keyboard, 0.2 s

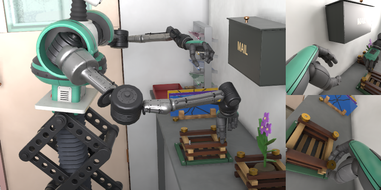R 258 555 1248, 0 100 0, 14 0 99, 21, tips 15 28 124, 24 65 125, 6 65 125, -10 40 66, -21 39 59. L 237 350 1588, 6 71 -70, -83 43 36, 32, tips 15 -23 124, 24 -71 125, 6 -70 125, -10 -40 66, -21 -39 59. Base. Camera 641, -1 29 96, 100 4 0

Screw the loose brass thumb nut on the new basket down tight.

R> q4 x5 thumb 0 1 0 index 0 -4 0 middle 0 3 1
